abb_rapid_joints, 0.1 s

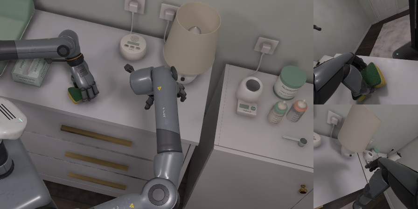R joints 99 42 -69 81 -108 82 -119, 604 34 207, 0 0 -100, 100 0 0, 96, tips 17 -13 122, 29 106 124, 6 107 125, -18 107 121. L joints 1 78 1 121 111 -76 -56, 434 300 18, 1 1 -100, -10 100 1, 42, tips 16 -14 124, 26 -72 125, 6 -73 125, -15 -75 121. Torso joints 579. Camera 35 -552 1410, 37 40 -84, 83 -55 11
T_ROB_R: MoveAbsJ [99.4,42.3,-69.5,81.1,-108.1,82.1,-119.2], vmax, fine, tool0;
T_ROB_R: g_MoveTo 96.0;
T_ROB_R: Set_thumb [16.8,-12.7,121.9];
T_ROB_R: Set_index [29.1,105.9,123.5];
T_ROB_R: Set_middle [5.6,107.0,124.6];
T_ROB_R: Set_ring [-18.0,106.8,121.1];
T_ROB_L: MoveAbsJ [1.0,78.5,0.9,120.8,110.6,-75.6,-56.0], vmax, fine, tool0;
T_ROB_L: g_MoveTo 42.4;
T_ROB_L: Set_thumb [16.0,-13.9,124.0];
T_ROB_L: Set_index [25.8,-72.3,124.8];
T_ROB_L: Set_middle [5.6,-73.2,124.7];
T_ROB_L: Set_ring [-15.1,-74.8,121.0];
Set_torso [579.2];

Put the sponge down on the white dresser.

T_ROB_R: MoveAbsJ [99.5,42.2,-69.4,80.7,-107.9,82.2,-119.5], vmax, fine, tool0;
T_ROB_L: MoveAbsJ [4.4,78.4,-3.3,122.9,109.6,-73.1,-52.6], vmax, fine, tool0;
T_ROB_L: g_MoveTo 27.2;
T_ROB_L: Set_thumb [16.5,-24.1,123.8];
T_ROB_L: Set_index [25.9,-70.4,124.6];
T_ROB_L: Set_middle [5.6,-72.0,124.5];
T_ROB_L: Set_ring [-15.1,-73.5,120.8];
Set_torso [577.1];
